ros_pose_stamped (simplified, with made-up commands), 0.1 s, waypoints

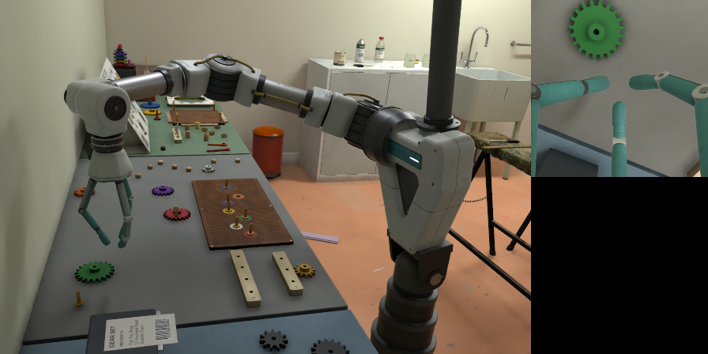R 685 -152 102, -2 0 -100, -99 13 2, 25, tips 0 -19 200, 16 9 200, -16 9 200. Base. Camera 741 794 625, -35 -86 -37, -93 36 6
pose: {position: {x: 0.6852, y: -0.1519, z: 0.1017}, orientation: {x: 0.659, y: -0.752, z: -0.010, w: 0.008}}
gripper: {position: 0.0248}
thumb: {thumb_x: 0.0000, thumb_y: -0.0190, thumb_z: 0.1997}
index: {index_x: 0.0162, index_y: 0.0092, index_z: 0.1997}
middle: {middle_x: -0.0165, middle_y: 0.0090, middle_z: 0.1996}
base: {forward: 0.0000, left: 0.0000, turn_left: 0.000}

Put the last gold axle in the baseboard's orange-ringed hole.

pose: {position: {x: 0.7508, y: -0.0923, z: 0.0903}, orientation: {x: 0.658, y: -0.752, z: -0.024, w: 0.014}}
gripper: {position: 0.0246}
thumb: {thumb_x: 0.0000, thumb_y: -0.0188, thumb_z: 0.1997}
index: {index_x: 0.0165, index_y: 0.0094, index_z: 0.1998}
middle: {middle_x: -0.0167, middle_y: 0.0094, middle_z: 0.1999}
base: {forward: 0.0002, left: 0.0002, turn_left: 0.000}
